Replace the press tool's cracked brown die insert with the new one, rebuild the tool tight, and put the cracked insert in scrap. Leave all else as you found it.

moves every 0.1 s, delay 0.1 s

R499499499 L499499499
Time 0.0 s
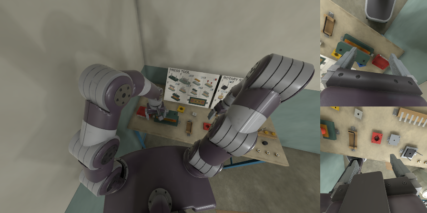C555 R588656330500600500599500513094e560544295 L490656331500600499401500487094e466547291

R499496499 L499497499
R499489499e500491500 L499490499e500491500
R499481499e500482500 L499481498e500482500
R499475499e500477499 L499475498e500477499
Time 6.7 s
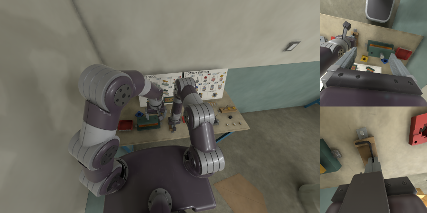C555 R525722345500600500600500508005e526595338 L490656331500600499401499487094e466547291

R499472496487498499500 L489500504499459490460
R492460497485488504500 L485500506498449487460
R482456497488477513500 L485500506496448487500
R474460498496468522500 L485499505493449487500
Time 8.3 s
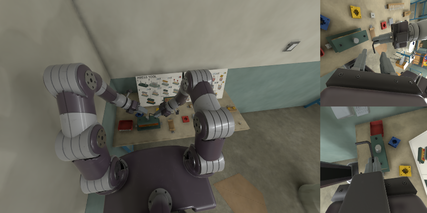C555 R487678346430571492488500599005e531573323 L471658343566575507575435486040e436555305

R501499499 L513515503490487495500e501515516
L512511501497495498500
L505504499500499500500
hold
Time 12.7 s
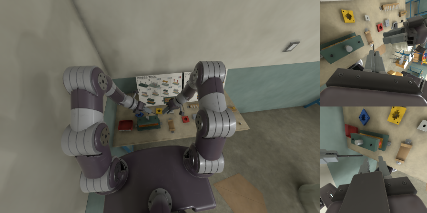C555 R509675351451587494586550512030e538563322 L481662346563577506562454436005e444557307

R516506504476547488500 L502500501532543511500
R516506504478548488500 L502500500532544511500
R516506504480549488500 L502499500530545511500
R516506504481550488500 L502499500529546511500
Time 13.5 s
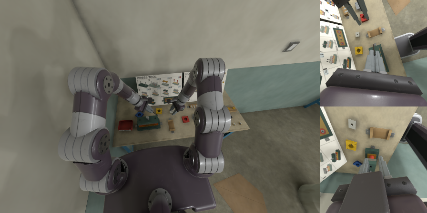C555 R522680356473596497522503403030e538562325 L482662347547588505450531419004e450555303

R516506504490552489500 L502500501523549510500
R517506504492553489500 L502500501522550510500
R517506504494553489500 L502500500520550510500
R517504504495554489500 L503499500519551510500
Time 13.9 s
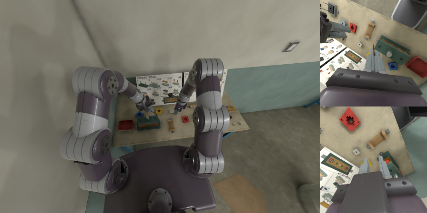C555 R529683358487599499448492415030e537564326 L483663348538592504409538486004e453555302

R516505504497553490500 L502500500518551509500
R515504503499549491500 L502500500517552509500
R509503501500531494500 L502500501515552509500
R503500500 L502500500514552509500
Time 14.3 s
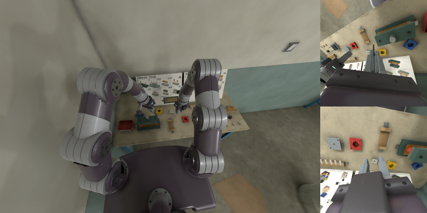C555 R536685360499600500404499471030e537565328 L485663348529596503425521562004e457556302

L502501500513553509500
L501501500512553508500
L502501500510553508500
L502502501509554508500
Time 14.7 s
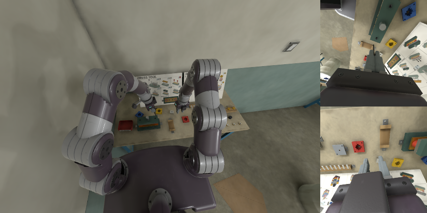C555 R536686360500600500403500475030e537565328 L485664349519598502490500600004e460557302

L502503501507554508500
L502503501506554508500
L502504500505554508500
L501505500504553507500
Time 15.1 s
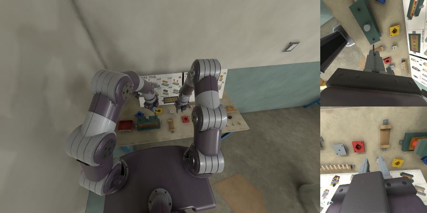C555 R536686360500600500403500475030e536565328 L486666349507600500573495568004e464559303

L501510500502549506500
L501514500501542505500
L501509500500525503500
L500503499500509501500
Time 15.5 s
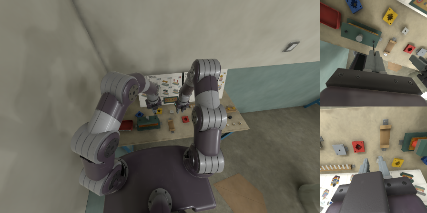C555 R536686360500600500403500475030e536565328 L487670350500600499598500518004e467563305

hold
L499499498501500500500
hold
L499499498500500500500
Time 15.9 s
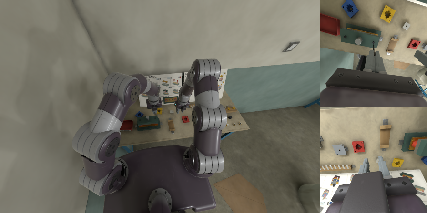C555 R536686360500600500403500475030e537565328 L487671350500600500599500514004e467563305

L499500499500501500500
L499508500500507500500
L498515501500512500500
L498514501500510500500
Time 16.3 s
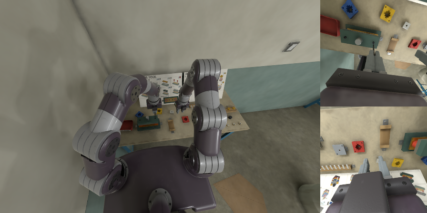C555 R536686360500600500403500475030e536565328 L487673350500600499600500508004e468565307

L499507500
L500505499
L500504498
hold
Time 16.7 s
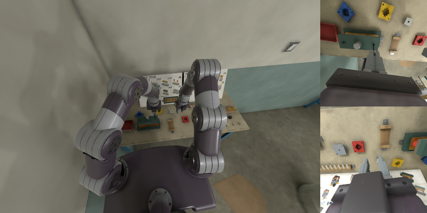C555 R536686360500600500403500475030e536565328 L487677351500600500600500502004e468567308

L499502499
hold
hold
L499501499500477499500
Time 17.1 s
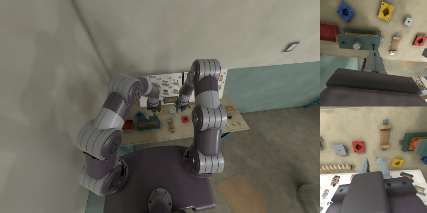C555 R536686360500600500403500475030e536565328 L487677351500600500600500502004e468567308

L500501499500455499500
L500501499500446500500
L500501499500445500500
L499501499500444500500
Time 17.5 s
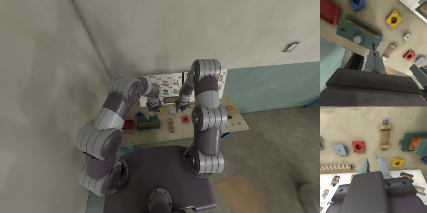C555 R536686360500600500403500475030e537565328 L487677351500600500581500558005e468567308

L499501499500444499500
L499501499500445499500
L499501499500444500500
L499501499500444500500
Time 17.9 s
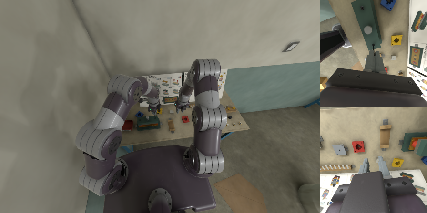C555 R536686360500600500403500475030e536565328 L487677351500600500514500599005e468567308

L499501499500445499500
L499501499500445499500
L499501499500445499500
L499501499500445499500
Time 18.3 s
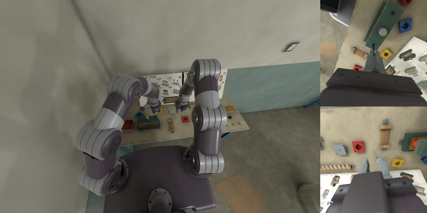C555 R536686360500600500403500475030e537565328 L487677351500600500438500579005e468567308

L499501499500445499500
L500501499500444500500
L500501499500445500500
L499501498500445499500
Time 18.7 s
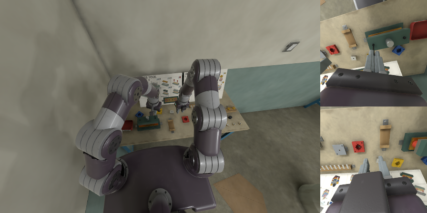C555 R536686360500600500403500475030e536565328 L487677351499600500400499510005e468567308

L499501498500445499500
L499501498500444499500
L499501498500445500500
L499501498500445500500
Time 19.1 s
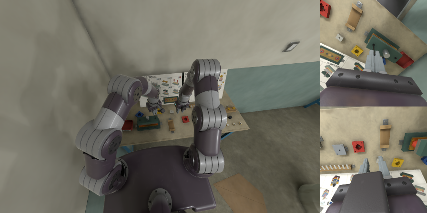C555 R536686360500600500403500475030e536565328 L487677351500600500424500435005e468567308

L499501498500444500500
L499501498500445499500
L499501498500445499500
L500501498500445499500
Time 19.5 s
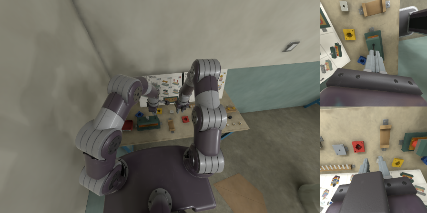C555 R536686360500600500403500475030e536565328 L486677351500600500494500400005e468567308

L500501498500445500500
L500501498500445500500
L500501498500448499500
L500501499500467499500
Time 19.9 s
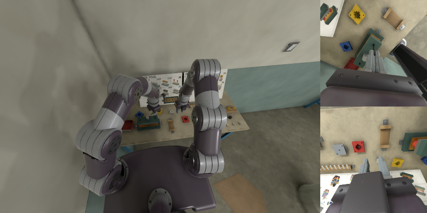C555 R536686360500600500403500475030e536565328 L487677351500600500567500426005e468567308

L500501499500488500500
hold
hold
L499495499
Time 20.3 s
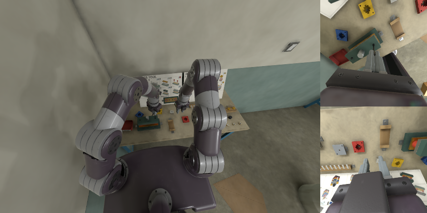C555 R536686360500600500403500475030e536565328 L487677351500600499580500440005e468567308

L499489499
L499477498
L498470497500505500500
L495472498500522500500
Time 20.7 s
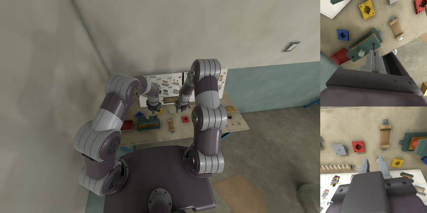C556 R536686360500600500403500475030e536565328 L487671350500600500580500440004e466562304

L490480498500540500500
L487489497500549501500
L487495497500552501500
L487498497500553501500
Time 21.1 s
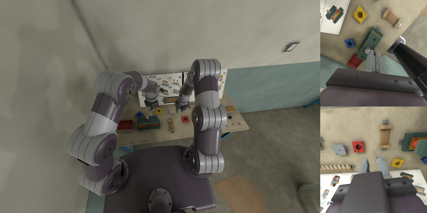C555 R536686360500600500403500475030e537565328 L483663350500600500533500406005e463558302

L487499497500553501500
L487499497500553501500
L487499497500552500500
L488499497499552500500
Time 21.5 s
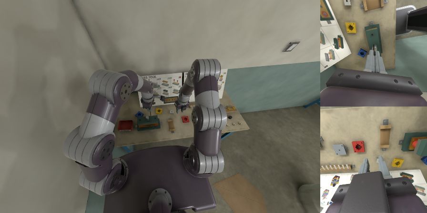C555 R536686360500600500403500475030e537565328 L477663349500600500458500409005e460557301

L487499497500553501500
L488499497500553501500
L488499497500552501500
L487499497500552501500
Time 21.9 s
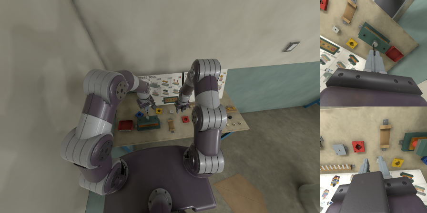C555 R536686360500600500403500475030e537565328 L473663349500600500406500465004e458556301

L487500497500552501500
L487500497500553501500
L488499497500552500500
L488499497500553500500
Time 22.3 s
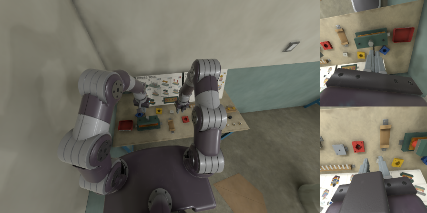C555 R536686360500600500403500475030e537565328 L467663348500600500408500540004e455555300

L487499497500553501500
L487500497500553501500
L488501497500553501500
L488504497500552501500
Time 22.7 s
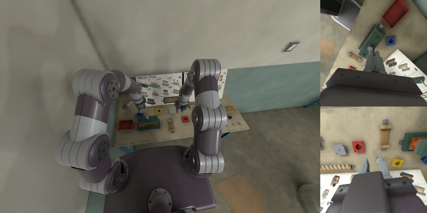C555 R536686360500600500403500475030e537565328 L462664347500600500463500593004e453555300

L488508497500551500500
L489514497500544500500
L492519498501534500500
L495513499501519500500
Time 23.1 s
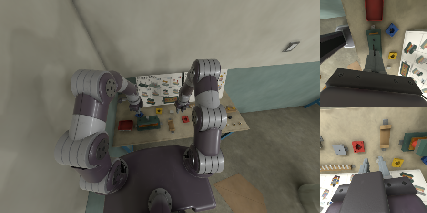C555 R536686360500600500403500475030e537565328 L458668347500600499530501595004e451558303

L498504499
hold
hold
L500506499500495501500
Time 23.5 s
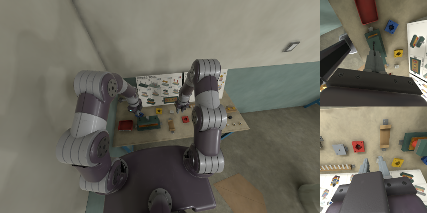C555 R536686360500600500403500475030e537565328 L457671346501600500540500592004e451558303

L499514500500490501500
L499513500
L499508500
L500505499501499500500
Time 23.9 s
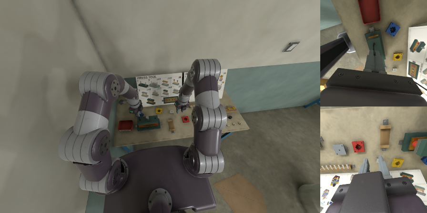C555 R536686360500600500403500475030e537565328 L457676347500600500532501595004e451562306

Re500501499 L500504499e500501506
hold
hold
hold
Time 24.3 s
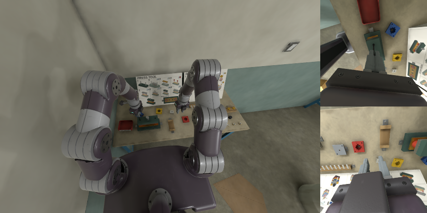C555 R536685360500600500403500475030e537565328 L457677347499600501531500595004e452562308

hold
L500501498500479499500
L500501499500457499500
L499501499500448499500
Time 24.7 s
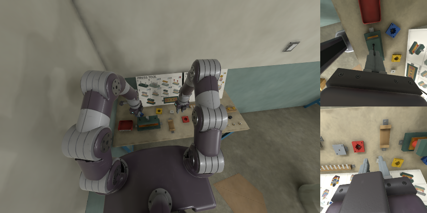C555 R536685360500600500403500475030e537565328 L457677347500600501511499599005e451562308

L499501499500447499500
L499501498500447499500
L500501498499447500500
L500501498499447499500
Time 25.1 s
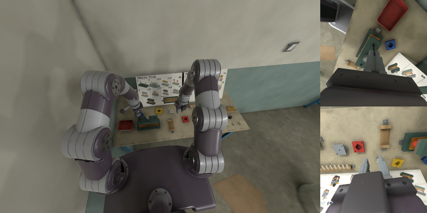C555 R536685360500600500403500475030e537565328 L456677347500600501438499579005e451562308

L499501498500447499500
L499501498500447499500
L499500498500447499500
L499500498499447499500
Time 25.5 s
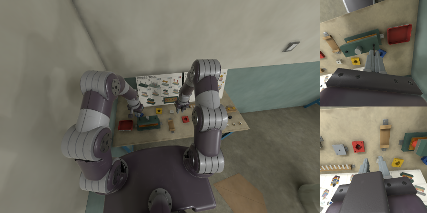C555 R536685360500600500403500475030e537565328 L456677347500600500401500514005e451562308

L499500498499446499500
L500500498499447500500
L500500498500447500500
L500500498500447499500
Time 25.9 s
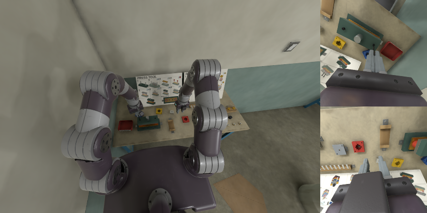C555 R536685360500600500403500475030e537565328 L456677347500600500420500440005e451562307

L500500498500448499500
L500500498500448499500
L500500498500447499500
L500500498500447499500
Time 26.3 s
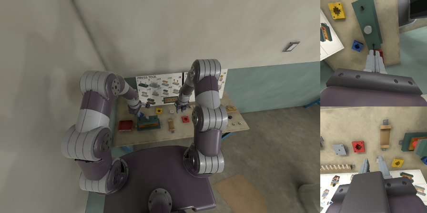C555 R536685360500600500403500475030e537565328 L456677347500600500485500401004e451562307

L500500498500448499500
L500500498500447500500
L501500498500448500500
L501500498500447499500
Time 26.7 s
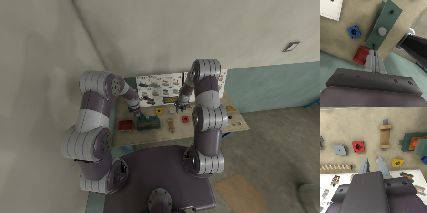C555 R536685360500600500403500475030e537565328 L456677347500600500559500419005e451561307

L500500498500451499500
L500500498500469499500
L500500498500488500500
hold
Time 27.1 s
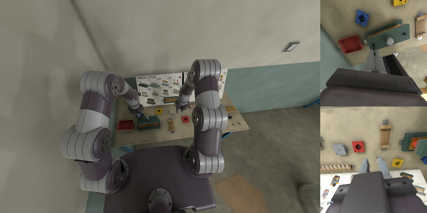C555 R536685360500600500403500475030e537565328 L456677347500600501593500463005e451561307

hold
L500495498
R498499499500500500490 L499489499
R489499497500497500500 L496482501
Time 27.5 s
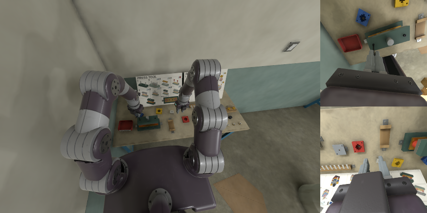C556 R536685360500600500403500475027e537565327 L456676346500600500593500463005e451560306

R477500494500493500500 L491479505500499500500
R464501492500490500500 L479480514500496500500
R454502491500487500500 L466483523499494500500
R450502490500485500500 L458486528500493500500
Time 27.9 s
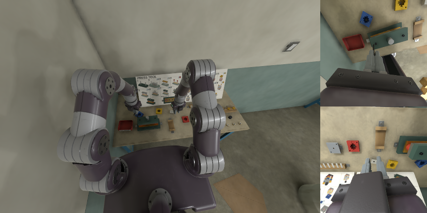C555 R524686358500600500407500464020e527566327 L450668351500600500594500467005e446558306

R449502490500485500500 L455486530500493501500
R449502489500485501500 L454486531501493501500
R450503489500485501500 L456486530501493501500
R453503489500486501500 L463489525501494501500
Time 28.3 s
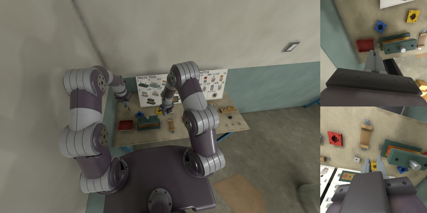C555 R504687354501600500417501444020e513568324 L432662364501600500597499476004e437562310

R458505491500487501500 L473491519501496501500
R472511494500491501500 L486495510501498501500
R485516496500495501500 L496497503
R495517498
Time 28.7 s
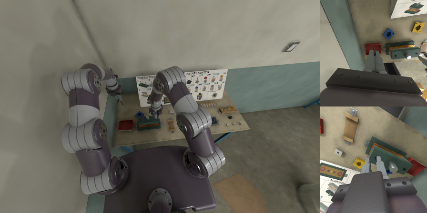C555 R489691351501600500427501432020e505573323 L423659371500600500598500482004e434565313

R500514499
R501508499
hold
hold
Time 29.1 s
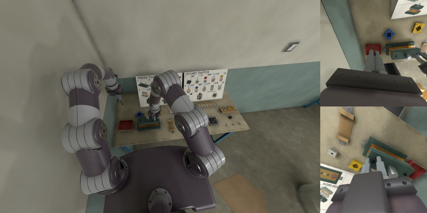C556 R487696351500600500427500431020e503576324 L423659372500600500598500482004e433565313

hold
hold
hold
R502499500
L502499499
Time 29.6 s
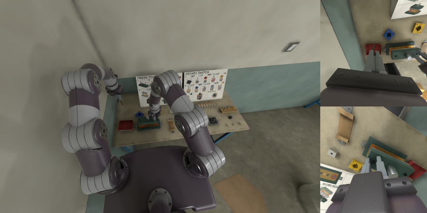C555 R488696351500600500427500431020e503576324 L423659372500600500598500481004e433565313

hold
L501499499
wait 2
R500500500
R500500500500500500480
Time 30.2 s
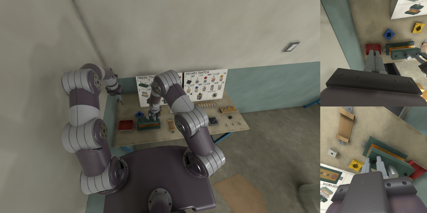C555 R488696351500600500427500431020e503576324 L423659372500600500598500481004e434565313

R500500500
hold
hold
R500499500501496500500
R500499500500478500500
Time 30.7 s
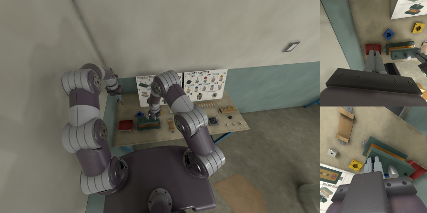C555 R488697352500600500428500431009e503576325 L423659372500600500598500481004e433565313

R500499500500459501500
R500500500500448501500
R500500499500446501500
R500500499500446501500
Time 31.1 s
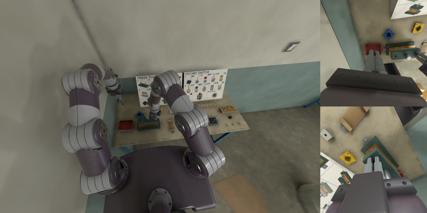C555 R487696352500600500480500402009e503576324 L423659372500600500598500481004e433565313

R500500499500447501500
R500500498500446500500
R500500498500446500500
R500500498500446500500
